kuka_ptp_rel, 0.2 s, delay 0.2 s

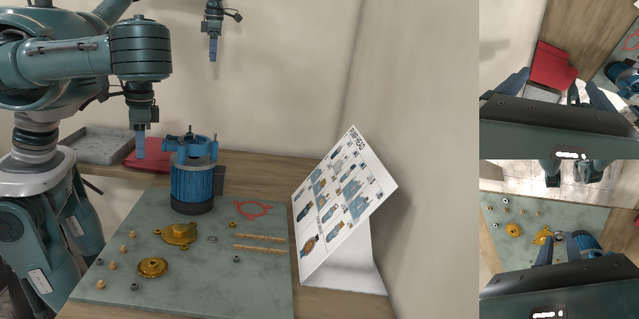R joints 104 35 -104 140 -87 78 94, 258 -102 210, 0 0 -100, -16 99 0, 24. L joints -25 129 31 92 125 -89 20, 440 373 396, 0 0 -100, 0 -100 0, 110. Torso joints 468. Base. Camera 394 -969 553, 12 92 -38, 99 -10 8

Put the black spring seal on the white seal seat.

R: PTP_REL {A1 -0.18, A2 -4.74, A3 1.42, A4 -10.24, A5 1.85, A6 2.10, A7 -5.20}
R: GRIP(14.2)
L: PTP_REL {A1 0.12, A2 -0.02, A3 0.00, A4 0.13, A5 -0.01, A6 -0.02, A7 0.10}
